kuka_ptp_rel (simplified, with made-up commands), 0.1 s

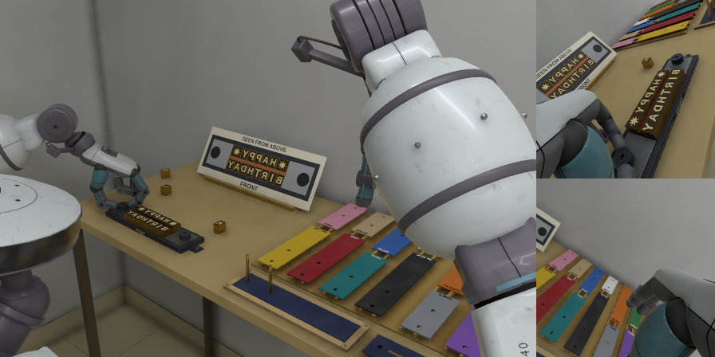R joints 162 62 -61 109 -89 110 -133, 650 -320 287, 0 0 -100, 100 0 0, 119, tips 21 -14 152, 30 130 154, 6 130 155. L joints 139 87 -71 119 106 -68 -5, 666 377 15, 2 -7 -100, -77 63 -6, 10, tips 25 -36 133, 26 -78 135, 9 -56 78. Torso joints 79. Base. Camera 24 -617 562, 71 59 -38, 64 -77 1

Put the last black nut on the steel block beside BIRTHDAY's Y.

L: PTP_REL {A1 0.07, A2 -0.02, A3 0.11, A4 0.10, A5 0.01, A6 -0.11, A7 0.17}
L: GRIP(11.6)
L: SET_index({index_x -0.1, index_y -0.9, index_z 0.3})
